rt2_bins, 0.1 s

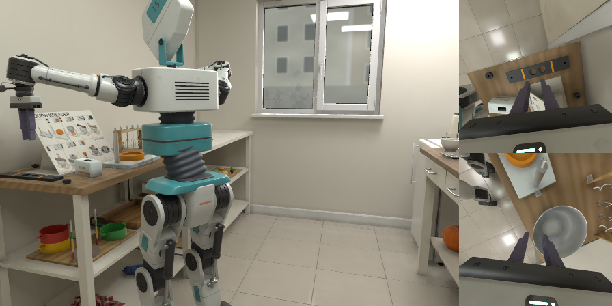R 507 -274 1030, 10 -1 -100, 99 -7 10, 36. L 441 457 1032, 0 -1 -100, 93 36 -1, 28. Base. Camera -1151 855 1189, 71 -69 -16, -70 -72 0

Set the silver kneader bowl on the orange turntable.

0 128 128 128 128 128 128 182 127 132 107 128 128 134 199 128 128 128
